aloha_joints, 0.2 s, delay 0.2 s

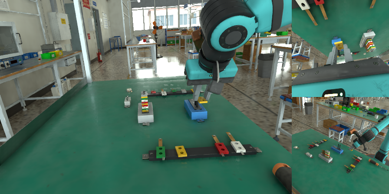R joints 1 -1 109 -35 67 89, 659 -133 129, 12 -54 -83, 98 22 0, 21. Base. Camera 714 396 314, 18 -93 -33, -98 -17 -6
[0.024, -0.019, 1.907, -0.619, 1.170, 1.556, 0.19, 0.000, 0.000, 0.000]

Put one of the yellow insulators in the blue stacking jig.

[0.209, 0.009, 1.873, -0.620, 1.093, 1.419, 0.14, 0.000, 0.000, 0.000]
